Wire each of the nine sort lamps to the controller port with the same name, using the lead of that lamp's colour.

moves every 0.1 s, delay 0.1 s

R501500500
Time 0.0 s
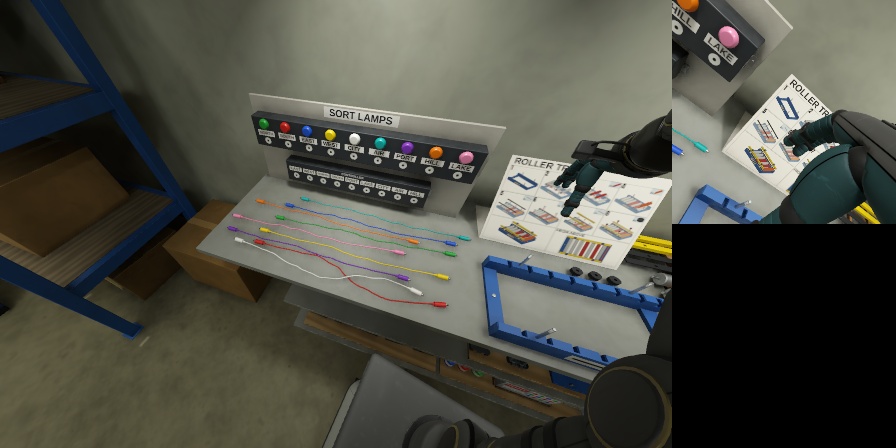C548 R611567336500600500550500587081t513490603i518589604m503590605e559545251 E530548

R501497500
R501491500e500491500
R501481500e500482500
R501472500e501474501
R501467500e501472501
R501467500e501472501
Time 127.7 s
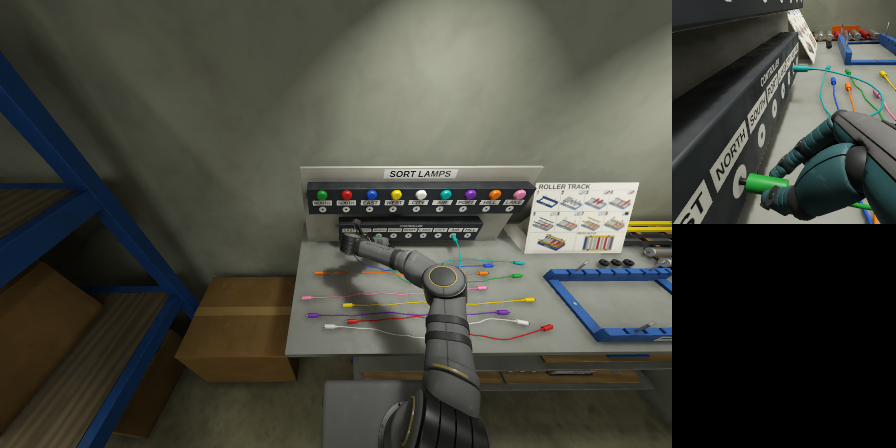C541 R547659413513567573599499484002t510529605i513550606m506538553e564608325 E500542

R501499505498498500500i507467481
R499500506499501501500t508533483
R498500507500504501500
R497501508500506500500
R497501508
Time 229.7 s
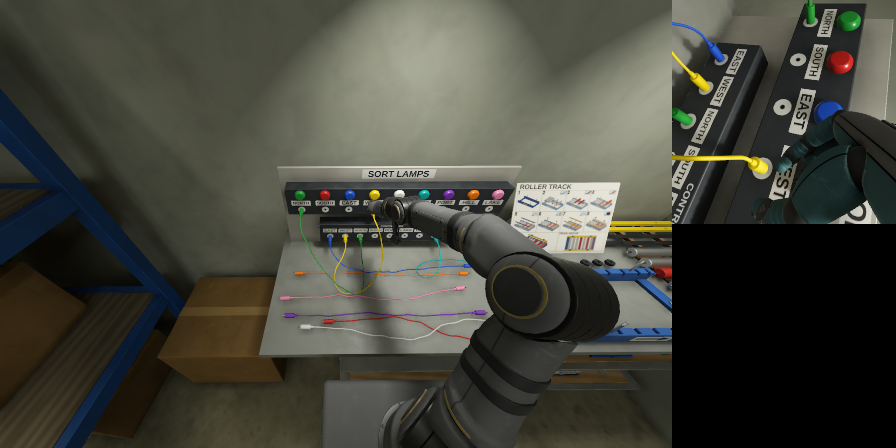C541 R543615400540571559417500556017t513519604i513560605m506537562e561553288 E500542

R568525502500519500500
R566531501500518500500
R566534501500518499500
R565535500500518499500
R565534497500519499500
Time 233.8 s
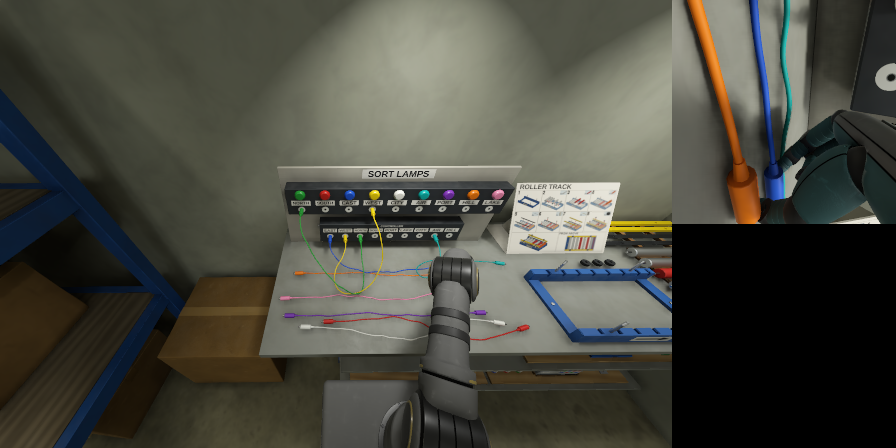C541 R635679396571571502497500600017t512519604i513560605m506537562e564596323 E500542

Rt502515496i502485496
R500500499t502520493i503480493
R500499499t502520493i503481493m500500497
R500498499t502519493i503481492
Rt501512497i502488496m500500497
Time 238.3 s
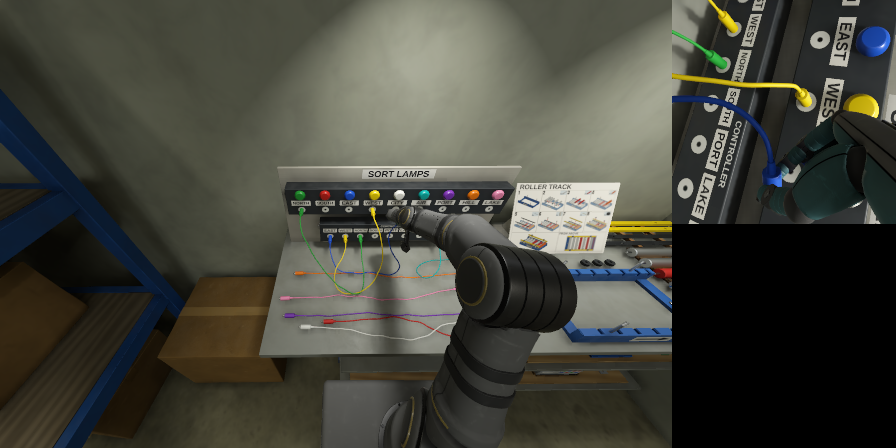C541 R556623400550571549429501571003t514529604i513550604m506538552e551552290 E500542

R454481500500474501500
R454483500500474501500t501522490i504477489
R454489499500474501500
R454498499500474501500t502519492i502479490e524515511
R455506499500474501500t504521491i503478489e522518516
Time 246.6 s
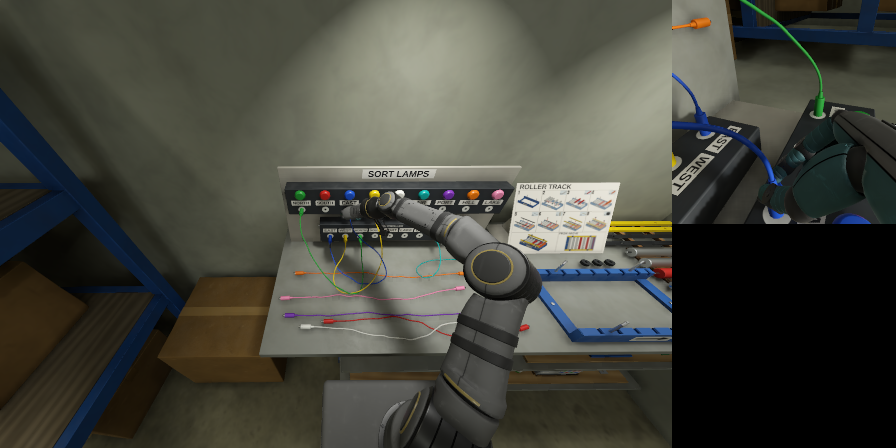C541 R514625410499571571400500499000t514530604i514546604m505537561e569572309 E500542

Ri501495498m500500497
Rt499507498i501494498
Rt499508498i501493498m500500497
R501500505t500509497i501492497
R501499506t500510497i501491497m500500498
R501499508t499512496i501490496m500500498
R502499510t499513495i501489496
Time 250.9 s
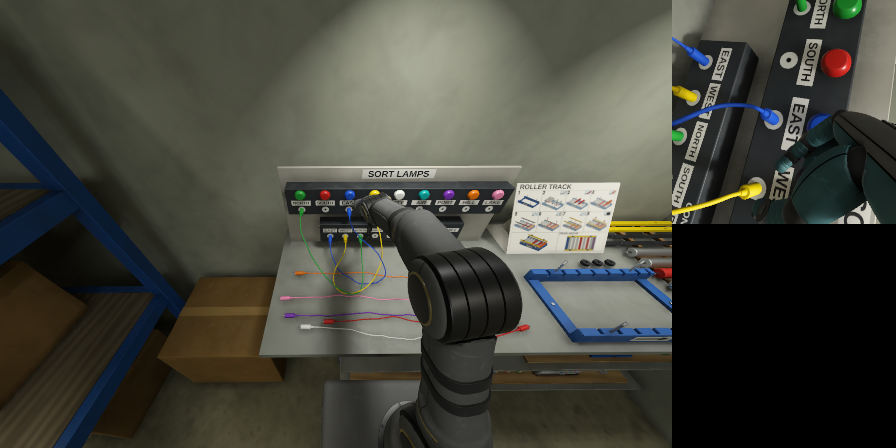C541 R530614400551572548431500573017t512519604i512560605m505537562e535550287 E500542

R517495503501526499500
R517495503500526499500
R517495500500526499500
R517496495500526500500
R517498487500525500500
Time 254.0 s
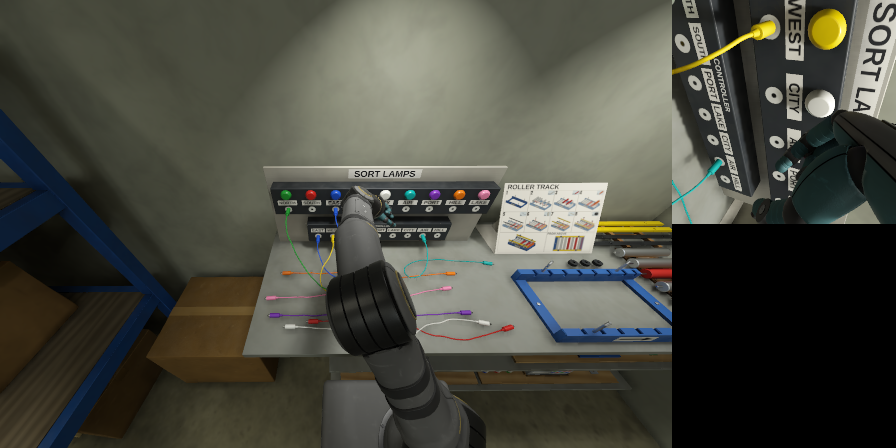C541 R547611388571571498503500600017t512519604i512560605m505537562e513557287 E500542

B500435500
B500433500
B500433500
B500435499
B500439499
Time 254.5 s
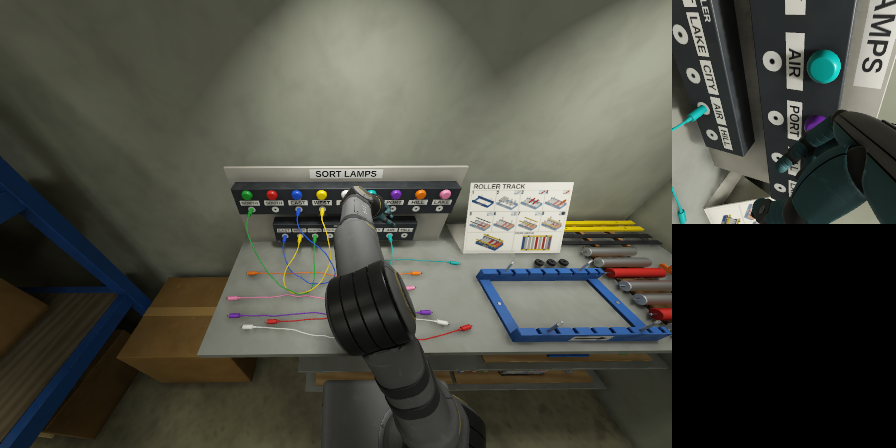C541 R546611388571571498503500600017t512519604i512560605m505537562e509558287 E500542

B500445500
B500454500
B500464500
B500475500
B500487500
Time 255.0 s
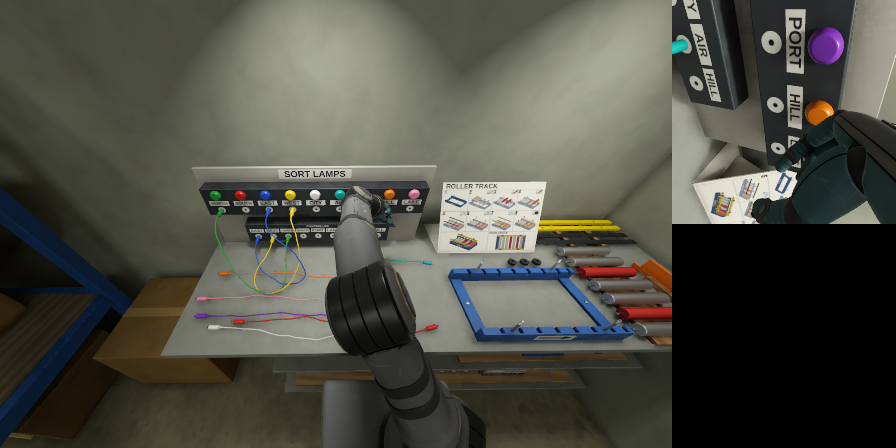C541 R546611388570571498503500600017t512519604i512560605m505537562e510558287 E500542

hold
hold
hold
hold
R502502500
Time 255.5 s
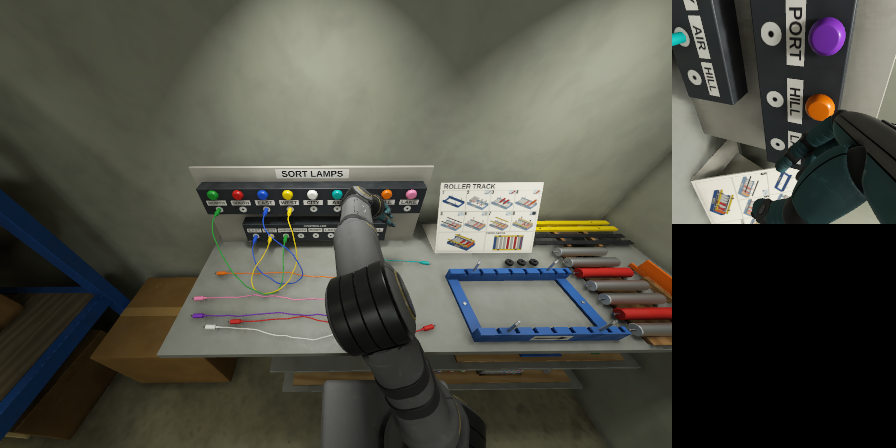C541 R546611388571571498503500600017t512519604i512560605m505537562e512558287 E500542

R501511500
R501524500
R501543500
R501558499
R500569499
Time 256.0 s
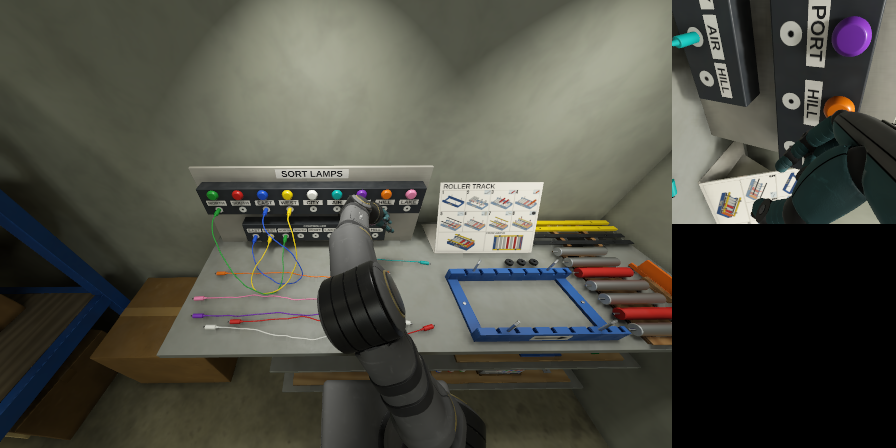C541 R546620388571571498503500600017t512519604i512560605m505537562e510559288 E500542

R500573499
R501574498
R501574498
R501572498500499500500
R502568498
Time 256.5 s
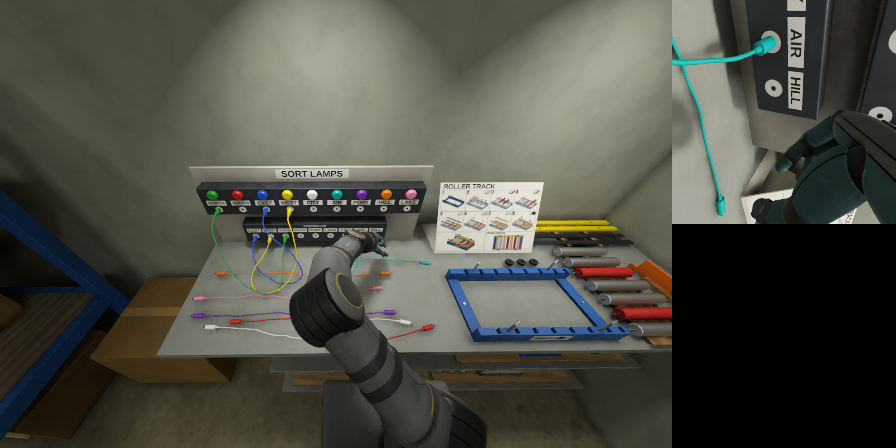C541 R546649388571571498503500600017t512519604i512560605m505537562e499573295 E500542

R502555499
R501540499
R501523500
hold
R501504500
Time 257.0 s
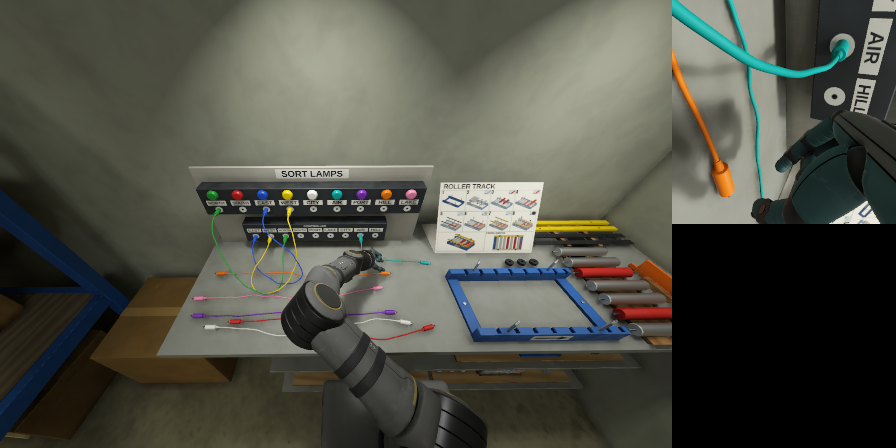C541 R546667387571570498503500600017t512519604i512560605m505537562e493588300 E500542

hold
hold
hold
R504509499500498500500
R507519498500497501500
R509527497500496501500
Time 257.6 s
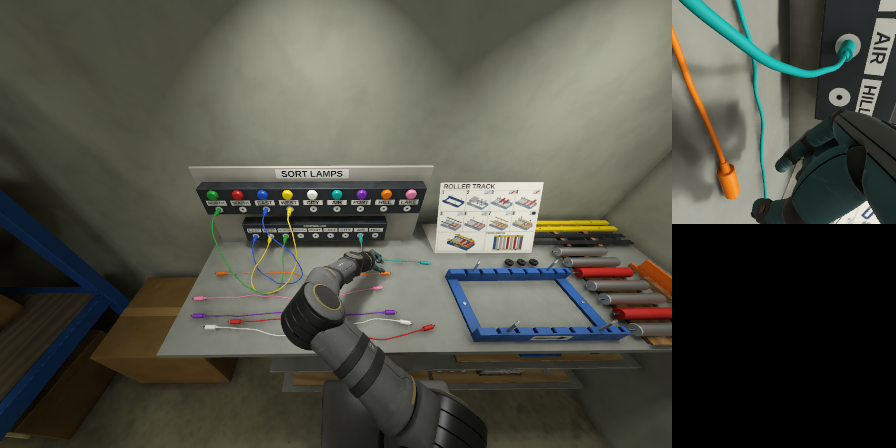C541 R546669387571571499502500600017t512519604i512560605m505537562e493589301 E500542

R509528497
R507524498500498500500
R505518499
hold
R502505500
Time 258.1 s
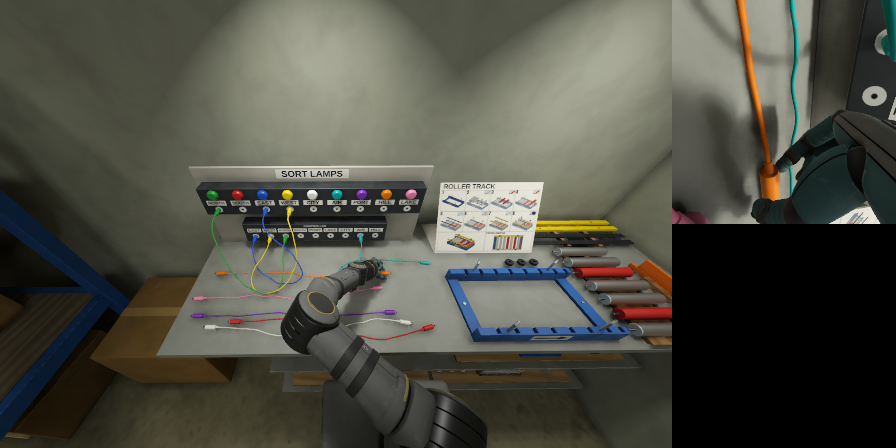C541 R549679387571571501498500600017t512519604i512560605m505537562e491598302 E500542

hold
Ri501498500
Rt501506499i501493499m500500499
Rt502512498i502487497m500500497
R501500500t502520495i503480494
R500499500t503522492i504478491m500500497
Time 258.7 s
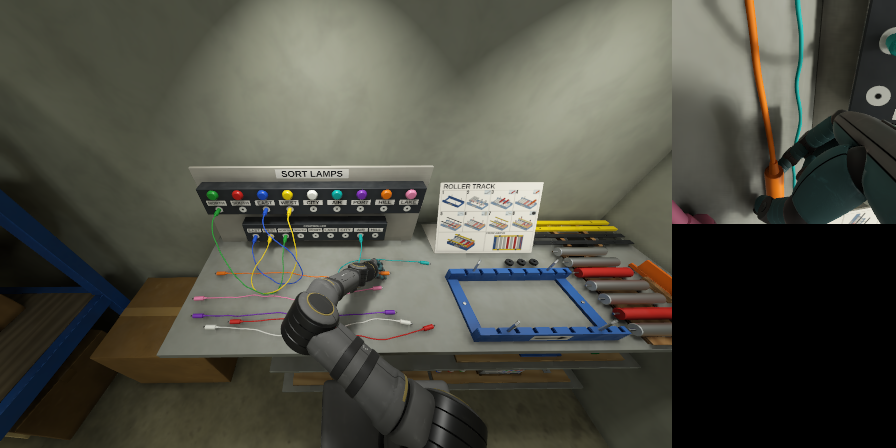C541 R549679387571571501498500600010t513523603i513555604m505537561e491599302 E500542

Rt502519492i503481492m500500497
R499500500t502519493
Rt504518493m500500497
Rt507518493
R502500500t507513496i500489496m500500498
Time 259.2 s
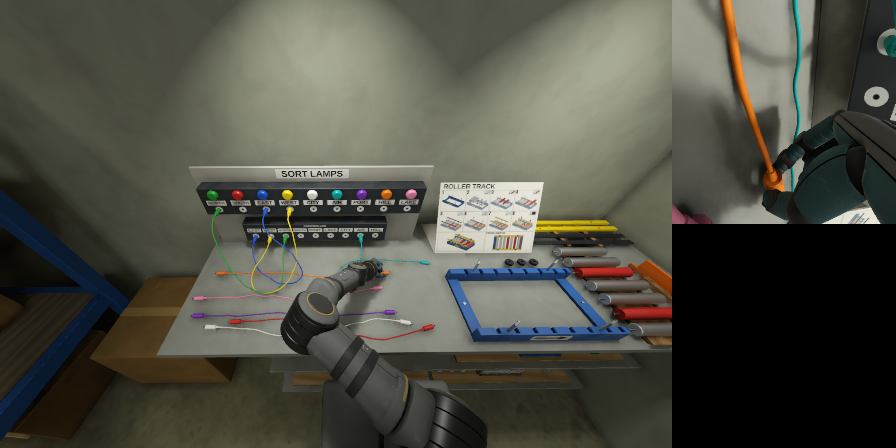C541 R549679387571571501498500600002t510529603i516549603m505537556e491599302 E500542

Rt506505499i499496499m500500498
hold
Rm500501498
Rt501509498i500491498
hold
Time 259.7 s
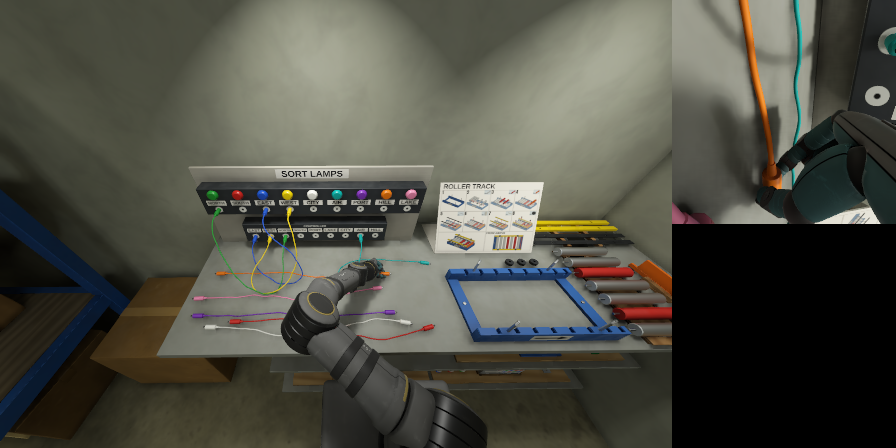C541 R549679387571571501498500600004t514527603i514551604m505537553e491599302 E500542

R501494500
R501484500t501510497i502490497
R501474501500498500500
R500469501500495500500
R500470503500490500500
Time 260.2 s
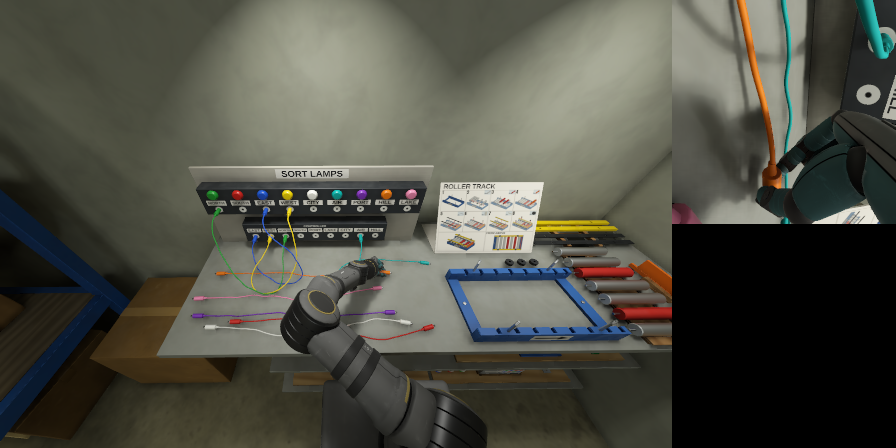C541 R549674387571571502497500600004t514528604i514550605m505538552e491593301 E500542

R499476503500485500500
R499483504500481500500
R498488505500478500500
R498491505500476500500
R498493505500475500500
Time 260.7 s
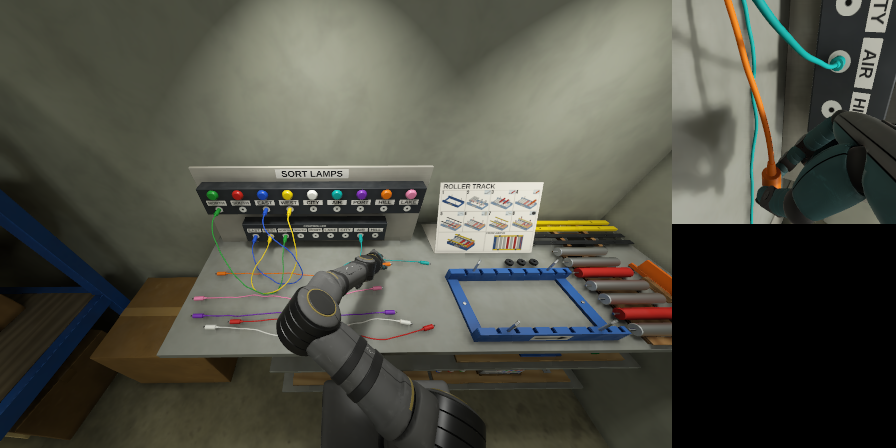C541 R548666389569571516478500598004t514528604i514550605m505538552e491590298 E500542

R498494505500475500500
R498494506500475500500t500510497i501489496
R499494506500475501500e504506509
R499493506500474501500e506507512
R500493505500475501500e510504515
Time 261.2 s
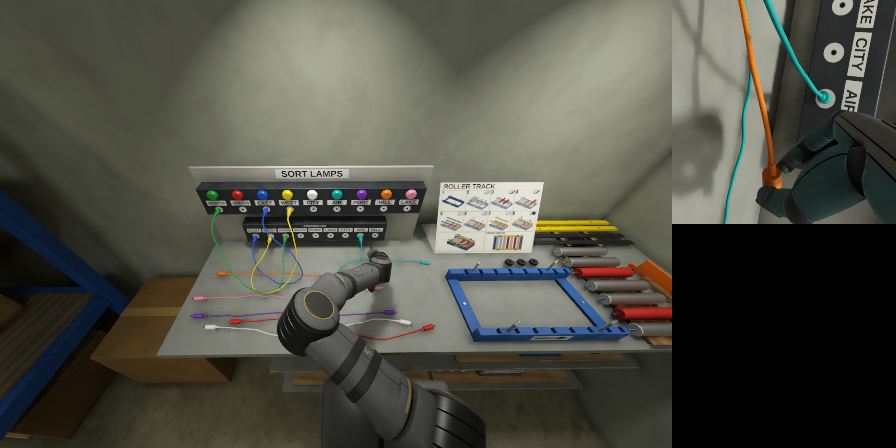C541 R547663391560571538446500584004t514528604i513550605m505538552e491592299 E500542

R499493505500475500500e512502516
R499494506500475500500e515503519
R499494506500474500500e517503520
R500494506500474501500e518505521
R500493506500474501500e521504522
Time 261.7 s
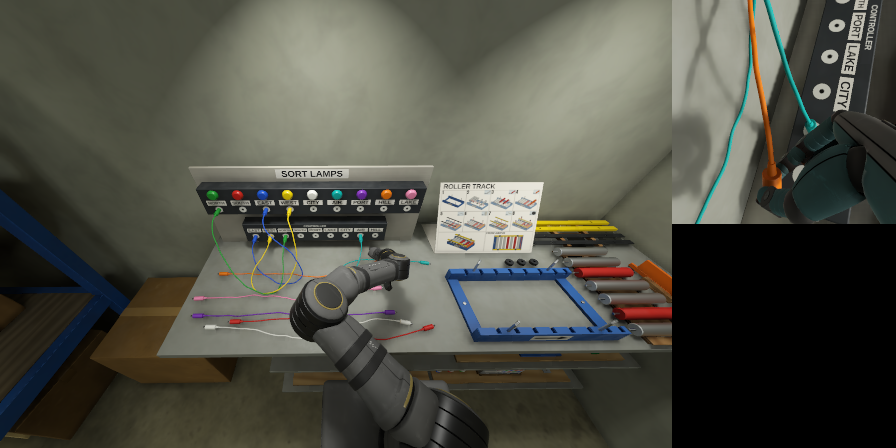C541 R546661394543571556421500561004t514528604i513550605m505538552e495594306 E500542

R500493507500475501500
R500493507500475500500t499510497
R500494507500475500500
R499494508500475500500
R499495510500476501500
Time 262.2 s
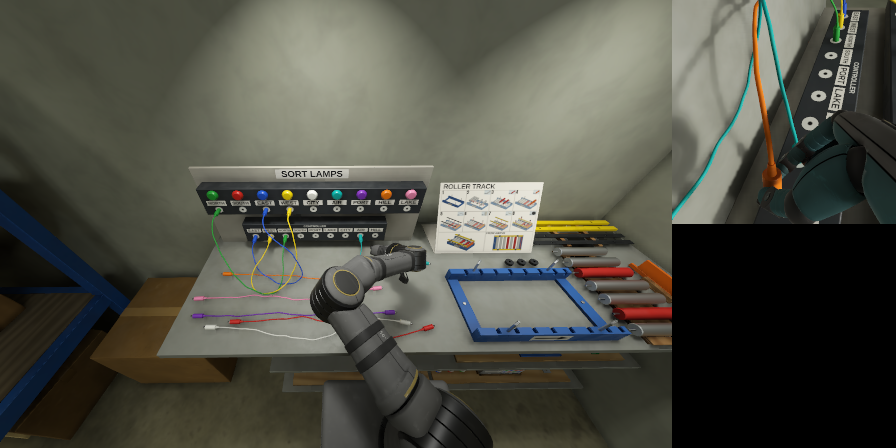C541 R544658397521571567405500530004t513528604i513550605m505538552e504595314 E500542

R500496513500479501500
R500500518500483500500
R500504524500488500500
R500506528500492500500
R501507527e520516511
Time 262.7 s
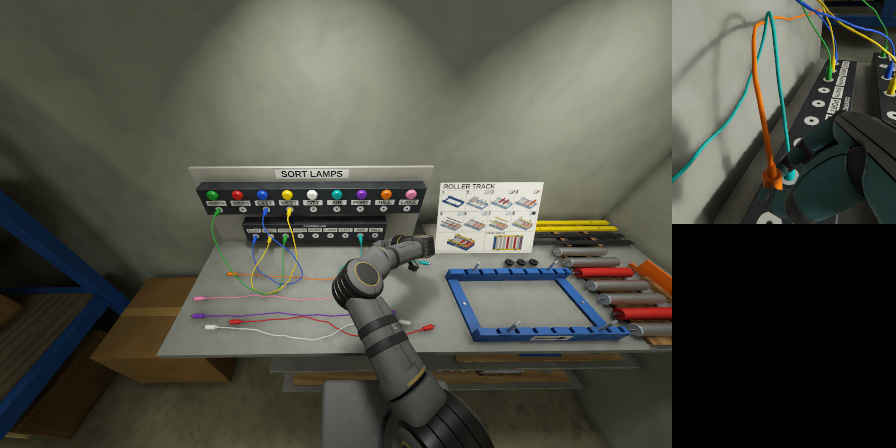C541 R543658403502571570400500502004t512528604i513550605m505538552e514599321 E500542

R500505521t501512497i502487496
R500503512t501514495i503485494
Rt501510497i502489496
hold
hold
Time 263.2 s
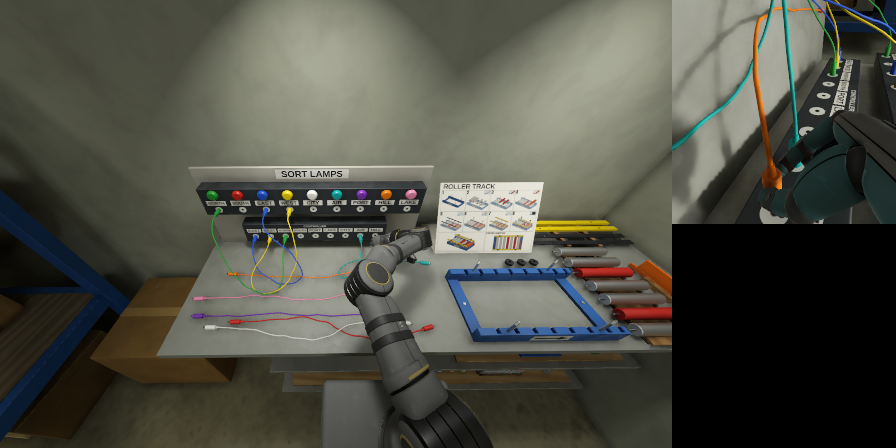C541 R543660411499571570400500499003t512528604i514550605m505538552e520603324 E500542

hold
R500500502
R500499504499501500500
R500499506
R501499506
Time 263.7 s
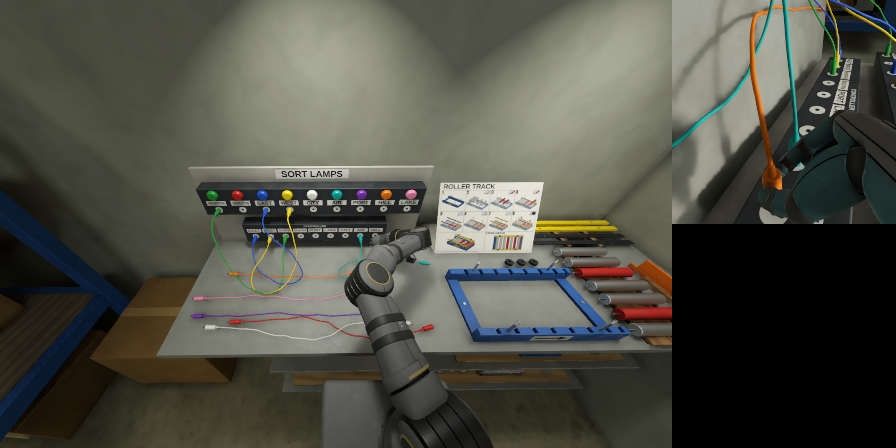C541 R543660412499571570400500499004t512528604i514550605m505538552e520603324 E500542

R501500506
R501500506
R501500505
R501499505t501512496i502488495
Rt501514495i502485494
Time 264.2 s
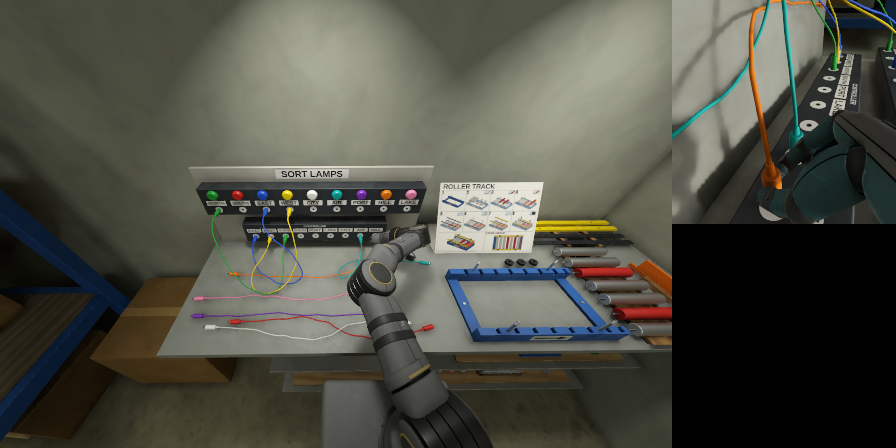C541 R543660414500572570400500500004t513528604i514550605m505538552e522604325 E500542

Rt501517494i503483493
R501500503t501519493i503481492
Rt501522491i503479490
Rt502524489i501477488
hold
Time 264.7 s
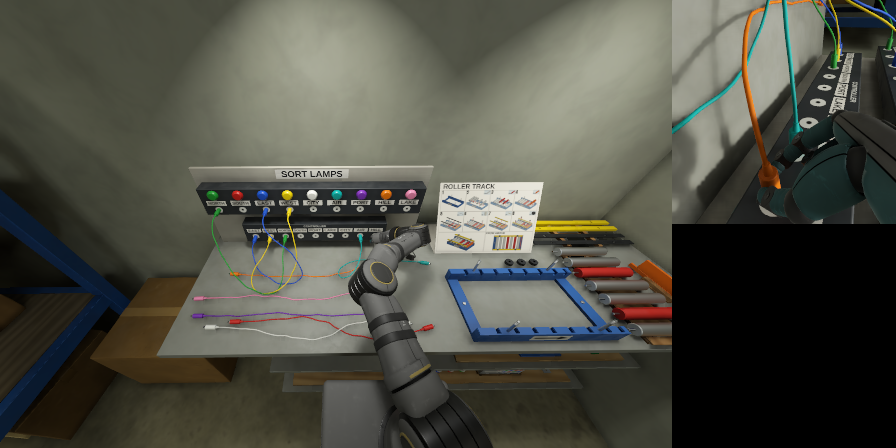C541 R543660414500572570400500500003t513528604i517549605m505538552e522604325 E500542

hold
hold
hold
hold
R500500503500501500500t504530485i506472484
R499499504499503500500t504531484i506471482
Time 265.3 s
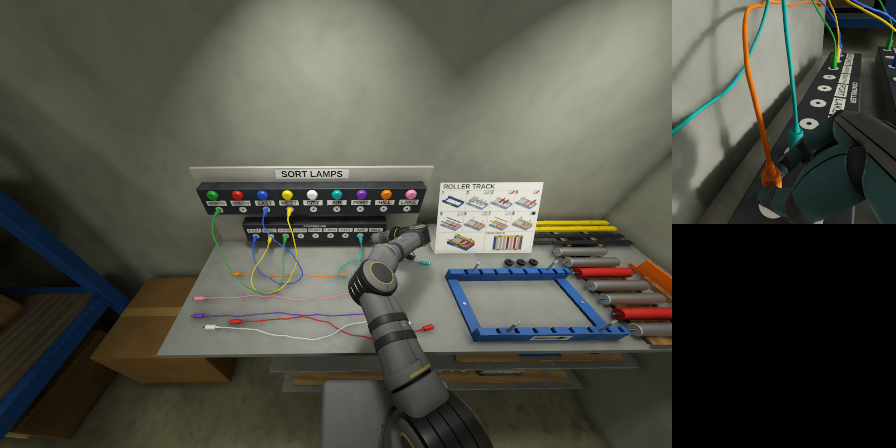C541 R543660414500572570400500500003t513528604i514549604m505538552e523604325 E500542

R500499505i506470482
R501499507
R502499509
R503500510
R503500509
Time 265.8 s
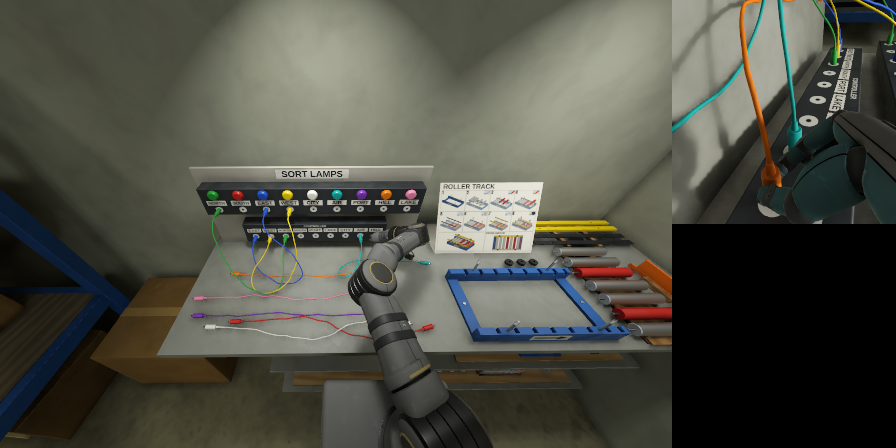C541 R543660415501573569400500502002t514529604i514549604m505538552e523604326 E500542

hold
hold
hold
hold
hold
R502500503t501517493i502484493
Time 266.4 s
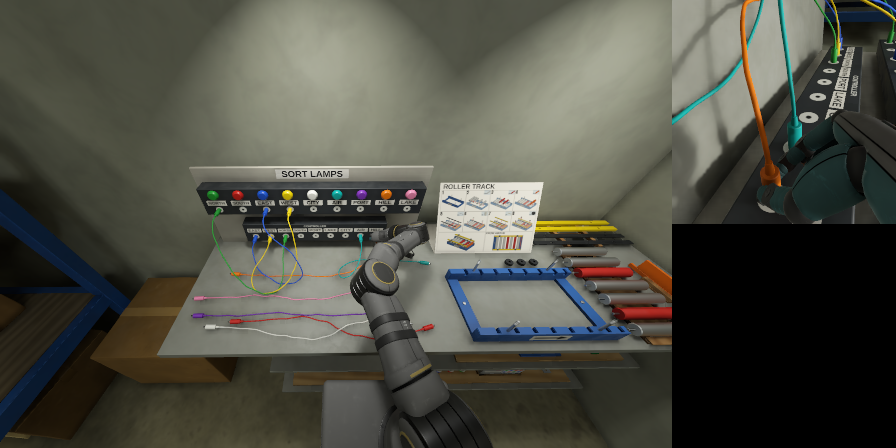C541 R543659416501573569400500502002t515529604i514549604m505538552e524604326 E500542

Rt500499500i500499500
R501500502i500501500
R500500501t500498500i501501500
R500500499t500498500i501501500
Rt500498500i501502500
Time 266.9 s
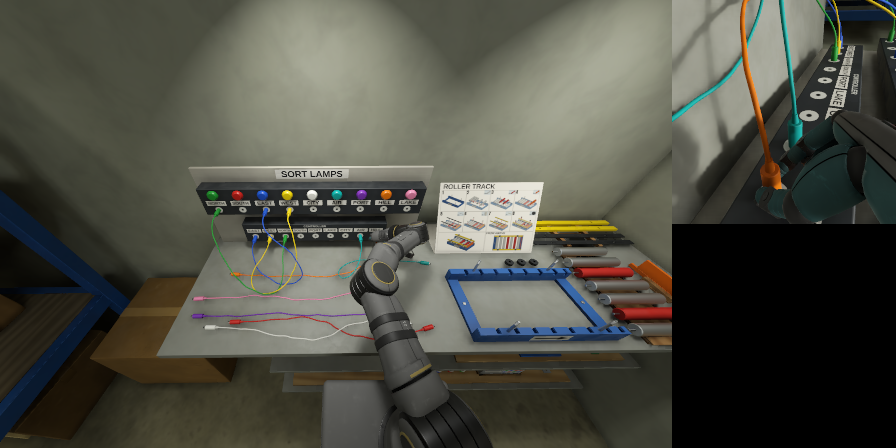C541 R543660416502572569400500502007t515526604i514552605m505538552e523604325 E500542

Rt500497500i500503500
hold
Rt499497500i499502500m500499504
Ri499502500m500498506
Rm500499506
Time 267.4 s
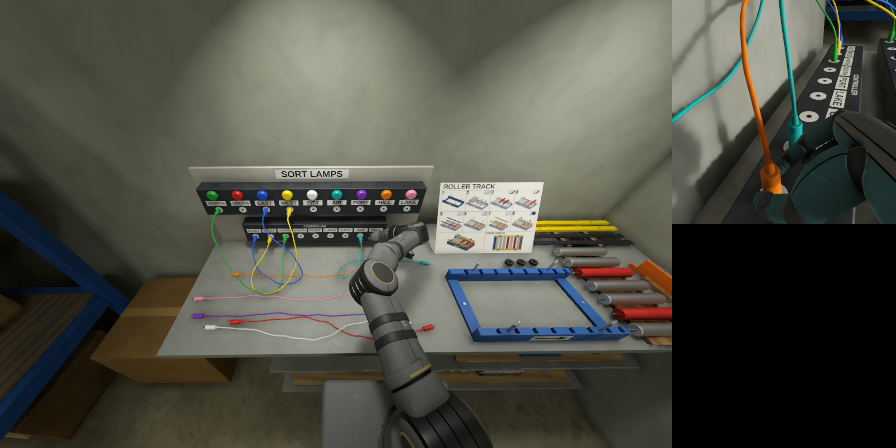C541 R543660416502572569400500502011t514523604i514555605m505537554e523604325 E500542

Rt499499500m500500505
R500499499t499499501m500500502
Rm500500502
Rm500500502
Ri499500500
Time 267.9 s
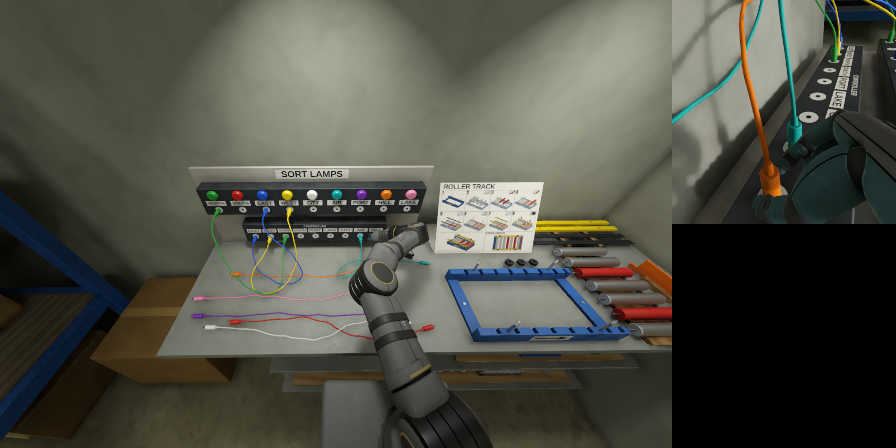C541 R543659416502572569400500502013t513521605i513557605m505536561e523604325 E500542

hold
Rm500501501
hold
R500500497
R500500492501499500500
R500501487502498500500
R500501485503497500500
R500501486
